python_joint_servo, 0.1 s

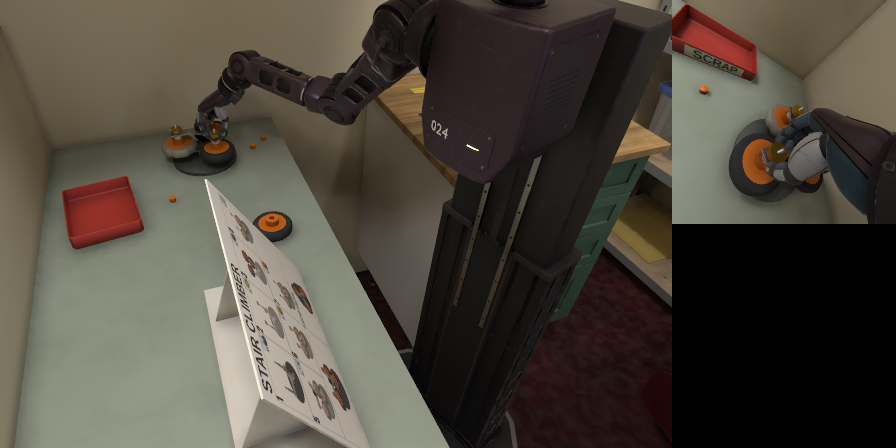R joints -14 39 67 68 41 -64 -23, 195 -681 104, -1 1 -100, 71 -71 -1, 26, tips 15 21 105, 20 59 105, 5 60 105, -8 34 49, -18 33 44. Torso joints 802. Base. Camera 629 372 746, -47 -60 -65, -80 61 2
arm.servo_j([-0.246, 0.674, 1.177, 1.183, 0.714, -1.125, -0.402])
arm.gripper.move(0.026)
arm.move_thumb(0.015, 0.021, 0.105)
arm.move_index(0.020, 0.059, 0.105)
arm.move_middle(0.005, 0.060, 0.105)
arm.move_ring(-0.008, 0.034, 0.049)
arm.move_little(-0.018, 0.033, 0.044)
torso.move(0.802)
base.move(0.000, 0.000, 0.000)

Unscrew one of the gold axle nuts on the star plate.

arm.servo_j([-0.084, 0.562, 1.156, 1.337, 0.162, -1.191, 0.233])
arm.gripper.move(0.018)
arm.move_thumb(0.012, 0.025, 0.105)
arm.move_index(0.020, 0.054, 0.105)
arm.move_middle(0.005, 0.055, 0.105)
arm.move_ring(-0.008, 0.034, 0.055)
arm.move_little(-0.018, 0.033, 0.050)
